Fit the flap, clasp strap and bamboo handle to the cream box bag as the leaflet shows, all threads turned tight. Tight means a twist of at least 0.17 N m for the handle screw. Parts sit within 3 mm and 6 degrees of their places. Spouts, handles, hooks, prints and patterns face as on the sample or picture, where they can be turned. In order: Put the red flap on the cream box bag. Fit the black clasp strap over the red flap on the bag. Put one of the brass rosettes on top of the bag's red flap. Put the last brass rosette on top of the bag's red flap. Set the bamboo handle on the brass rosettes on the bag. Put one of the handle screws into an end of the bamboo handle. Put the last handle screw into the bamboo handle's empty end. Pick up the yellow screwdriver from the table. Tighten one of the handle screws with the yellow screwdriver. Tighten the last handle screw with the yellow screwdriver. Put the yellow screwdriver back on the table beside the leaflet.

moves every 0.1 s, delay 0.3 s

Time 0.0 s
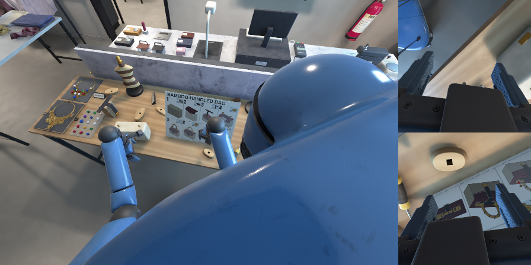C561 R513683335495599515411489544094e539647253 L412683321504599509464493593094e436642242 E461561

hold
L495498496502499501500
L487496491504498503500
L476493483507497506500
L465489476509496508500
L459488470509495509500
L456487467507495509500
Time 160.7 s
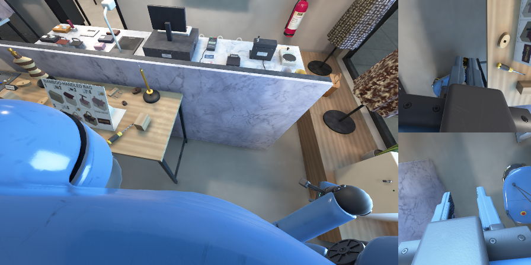C560 R619664266526595515464524410039e546649221 L293620319489599506546500589007e370588289 E518560

B497539505
B497541506
B498543506
B498545506
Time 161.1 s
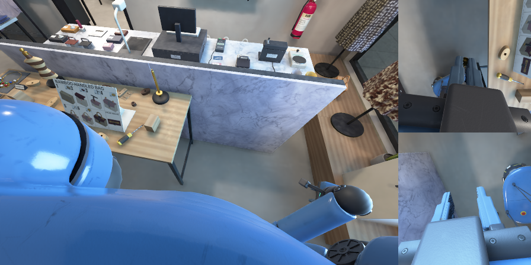C560 R619664266526595515464524410039e546649221 L293620319489599506546500589007e370588289 E518560

B497546506
B497547506
B497548506
B497549507
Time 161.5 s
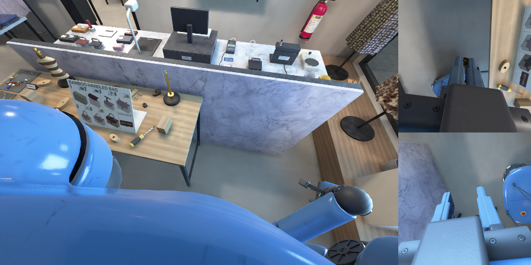C560 R619664266526595516464524410039e546649221 L293620319489599506546500589007e370588289 E518560

B497550507
B498550507
B498550506
B497551506
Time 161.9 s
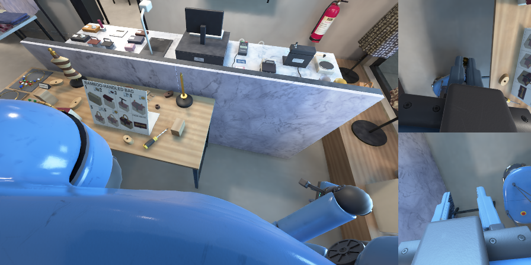C560 R619664266526595516464524410039e546649221 L293620319489599506546500589007e370588289 E518560

B497551507
B497550507
B497550507
B497550506
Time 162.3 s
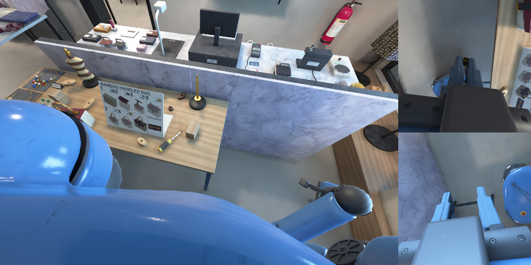C560 R619664266526595515464524410039e546649221 L293620319489599506546500589007e370588289 E518560

B497549506
B497547506
B497547507
B498546506
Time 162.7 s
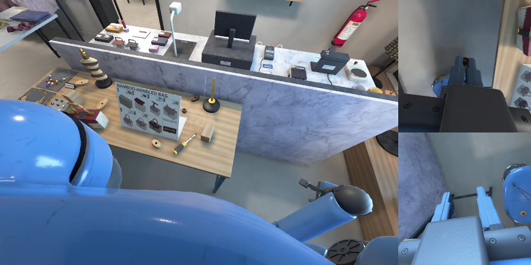C560 R619664266526595516464524410039e546649221 L293620319489599506546500589007e370588289 E518560

B498545506
B498542506
B497541506
B498539505
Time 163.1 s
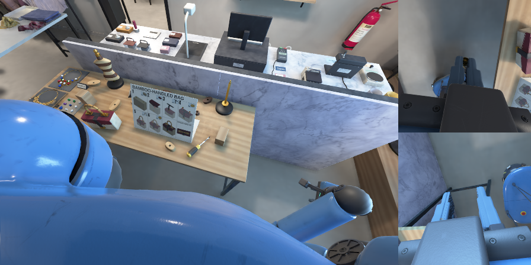C560 R619664266526595516464524410039e546649221 L293620319489599506546500589007e370588289 E518560

B498538505
B498536505
B498533504
B498531504
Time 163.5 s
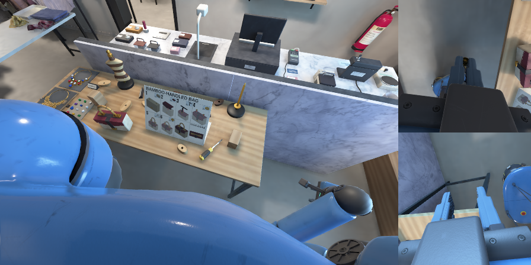C560 R619664266526595516464524410039e548649220 L293620319489599506546500589007e372588289 E518560

B499529504
B499526503
B499523503
B498521503
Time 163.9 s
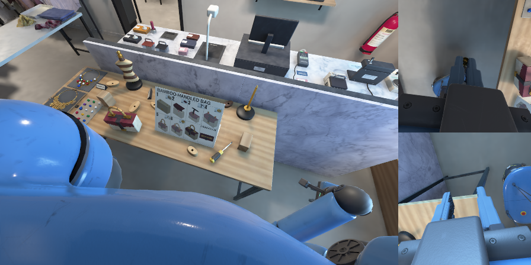C560 R619664266526595515464524410039e546649221 L293620319490599506546500589007e370588289 E518560

B499518503
B499515502
B500513501
B500510501
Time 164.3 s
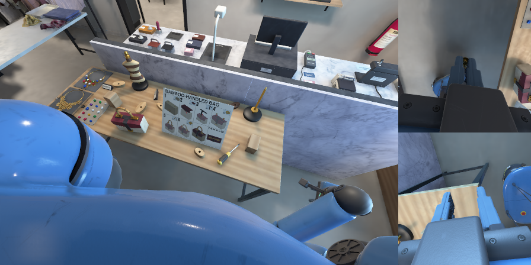C560 R619664266526595515464524410039e547649220 L293620319490599506546500589007e371588289 E518560

B500507501
hold
hold
hold
